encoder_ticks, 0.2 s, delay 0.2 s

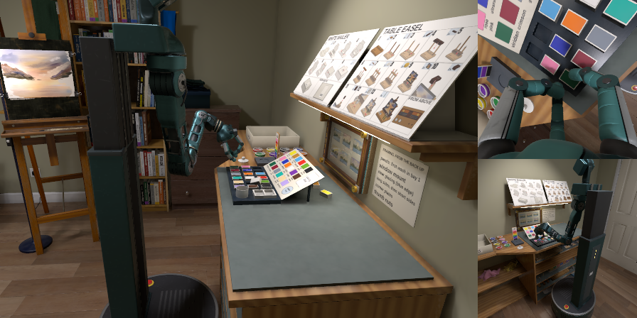R joints -68 8 124 -61 -93 -140, 357 255 910, 45 -10 -89, -89 -1 -45, 7, tips 0 2 129, 26 15 152, -3 2 143. Torso joints 635. Base. Camera 196 -1091 1361, 12 94 -32, 99 -12 3
1272,2136,3459,1348,986,453,7,0,2,129,26,15,152,-3,2,143,635,0,0,2048

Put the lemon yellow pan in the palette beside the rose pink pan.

1311,2133,3458,1287,980,622,15,0,-11,140,26,15,152,6,-3,136,635,0,0,2048
